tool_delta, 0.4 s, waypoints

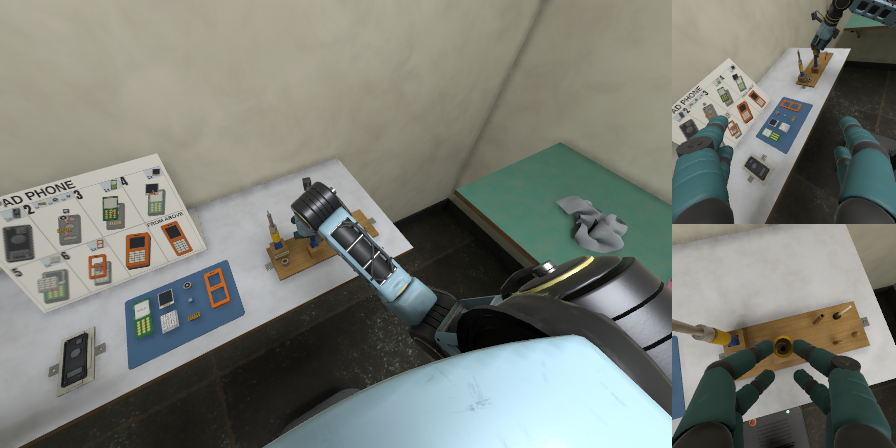R -58 544 413, -11 88 47, 97 -2 25, 16, tips 19 -17 131, 19 16 132, -19 19 131, -19 -18 131. L -449 337 -12, 28 55 79, 83 27 -49, 112, tips 19 66 131, 19 -66 131, -19 -66 131, -19 66 131. Base. Head -28 52. Camera 703, 0 79 61, 100 0 0

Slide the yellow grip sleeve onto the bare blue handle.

R477499540500500500485t500508497i500488496m500500500r500500500 L500500500500500500500 B500500500
